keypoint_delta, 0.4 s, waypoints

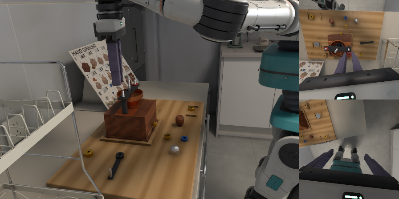R 302 68 1003, 0 100 0, 58 0 81, 128. L -101 195 638, 0 100 0, -9 0 -100, 20. Base. Camera 415, -2 38 93, 100 5 0

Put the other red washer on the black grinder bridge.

L510510499502500520498500481 B500500500
